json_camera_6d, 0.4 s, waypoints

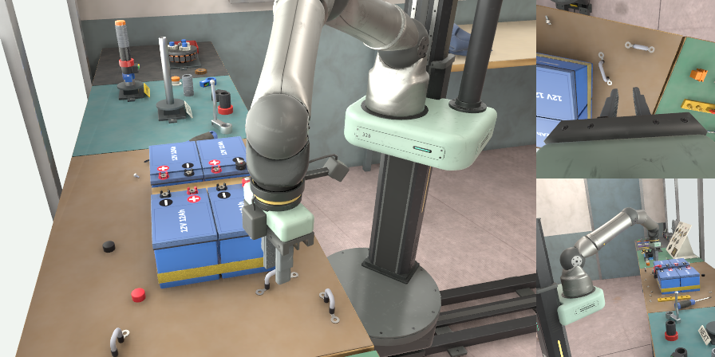R 12 127 674, 0 85 53, 48 47 -74, 26. Camera 1312, -1 -87 -50
{"arm": {"position": [0.012, 0.127, 0.674], "rotation": [0.879, -0.257, 0.401, 0.477, 0.467, -0.745], "gripper": 0.026}}

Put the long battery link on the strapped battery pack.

{"arm": {"position": [0.015, 0.103, 0.724], "rotation": [0.815, -0.367, 0.449, 0.580, 0.508, -0.637], "gripper": 0.026}}
